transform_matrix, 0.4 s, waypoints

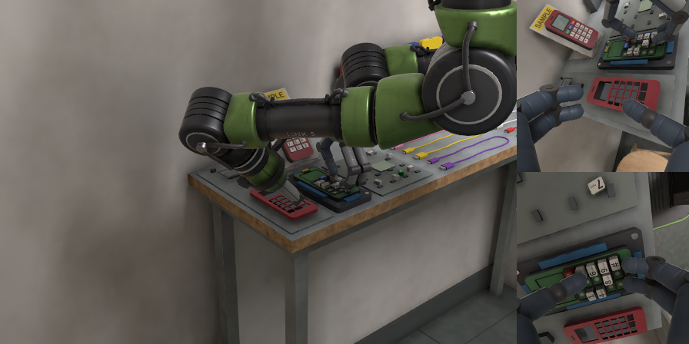R 386 68 23, -4 2 -100, -98 22 5, 36, tips 0 -25 126, 12 28 131, -12 28 130. L 395 220 84, 55 -66 -52, -80 -24 -55, 40, tips 0 29 130, 12 -28 131, -12 -28 131. Base. Camera -349 811 534, 72 -54 -42, -61 -79 -3
right matrix: -0.217 -0.975 -0.042 0.386 -0.976 0.216 0.018 0.068 -0.008 0.045 -0.999 0.023; gripper: 0.036; thumb: 0.000 -0.025 0.126; index: 0.012 0.028 0.131; middle: -0.012 0.028 0.130
left matrix: -0.237 -0.803 0.546 0.395 -0.713 -0.238 -0.659 0.220 0.660 -0.546 -0.516 0.084; gripper: 0.040; thumb: 0.000 0.029 0.130; index: 0.012 -0.028 0.131; middle: -0.012 -0.028 0.131
base: 0.000 0.000 0.000

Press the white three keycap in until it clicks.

right matrix: -0.214 -0.975 -0.066 0.381 -0.977 0.213 0.015 0.067 0.000 0.068 -0.998 0.017; gripper: 0.045; thumb: 0.000 -0.035 0.134
left matrix: -0.236 -0.804 0.546 0.396 -0.713 -0.239 -0.660 0.221 0.661 -0.545 -0.517 0.084; thumb: 0.000 0.030 0.130
